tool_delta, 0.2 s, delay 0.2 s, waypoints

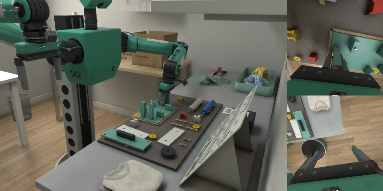R -314 212 685, 0 100 0, -51 0 -86, 110. L 123 495 1207, -12 99 8, -52 0 -86, 23. Base. Camera 546, 0 36 93, 100 -1 0

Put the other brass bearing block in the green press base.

R500499500500500500500 L500499492499500499510 B500499499
